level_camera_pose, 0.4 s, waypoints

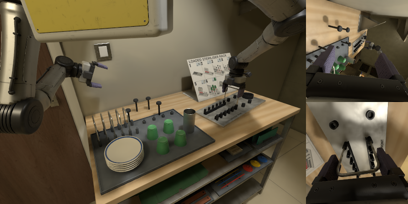R 446 364 803, -1 100 0, 51 0 -86, 85. L -280 208 746, 76 45 48, 44 -89 14, 94. Base. Camera 474, -3 45 89, 100 6 0
R611591451499600500551500414085 L430552437576545548544411514094 B500500500

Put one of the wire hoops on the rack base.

R611591451499600500551500414094
